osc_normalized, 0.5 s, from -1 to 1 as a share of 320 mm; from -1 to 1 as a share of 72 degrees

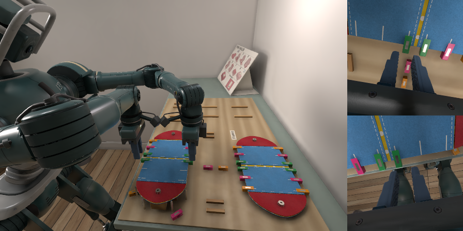R 328 70 88, 0 0 -100, 4 -100 0, 22. L 513 81 83, 0 0 -100, 4 100 0, 22. Base. Camera 553 -434 494, -16 88 -45, 99 15 -7

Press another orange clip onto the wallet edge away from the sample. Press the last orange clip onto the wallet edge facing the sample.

[-0.010, -0.302, 0.034, -0.001, -0.001, 0.290, 0.60, 0.069, 0.013, 0.048, 0.001, 0.003, -0.595, 0.60, 0.000, 0.000, 0.000]
